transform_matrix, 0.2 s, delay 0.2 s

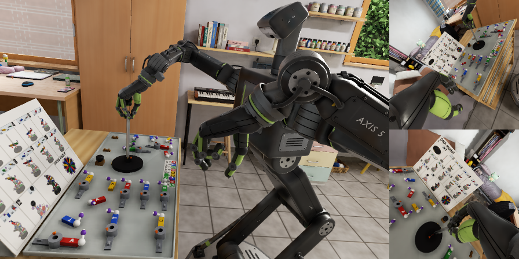R 490 -205 223, -1 0 -100, 100 7 -1, 0, tips 14 41 124, 23 48 123, 6 60 125, -10 40 61, -20 39 55. L 363 327 311, 0 0 -100, -70 71 -1, 31, tips 15 -24 125, 24 -70 126, 6 -70 125, -10 -40 66, -21 -39 59. Base. Camera 558 697 547, -32 -87 -37, -95 30 11
right matrix: -0.075 0.997 -0.007 0.490 0.997 0.075 0.002 -0.205 0.002 -0.007 -1.000 0.223; gripper: 0.000; thumb: 0.014 0.041 0.124; index: 0.023 0.048 0.123; middle: 0.006 0.060 0.125; ring: -0.010 0.040 0.061; little: -0.020 0.039 0.055
left matrix: -0.709 -0.705 0.005 0.363 -0.705 0.709 -0.002 0.327 -0.002 -0.005 -1.000 0.311; gripper: 0.031; thumb: 0.015 -0.024 0.125; index: 0.024 -0.070 0.126; middle: 0.006 -0.070 0.125; ring: -0.010 -0.040 0.066; little: -0.021 -0.039 0.059
base: 0.000 0.000 0.000

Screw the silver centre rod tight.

right matrix: 0.718 0.696 -0.001 0.495 0.696 -0.718 -0.001 -0.203 -0.001 0.000 -1.000 0.223; thumb: 0.017 0.060 0.116; index: 0.022 0.047 0.123; middle: 0.006 0.050 0.121; ring: -0.010 0.040 0.058; little: -0.020 0.039 0.053
left matrix: -0.709 -0.705 0.004 0.363 -0.705 0.709 -0.003 0.328 -0.001 -0.005 -1.000 0.310; index: 0.024 -0.070 0.125; middle: 0.006 -0.071 0.125; little: -0.022 -0.039 0.058
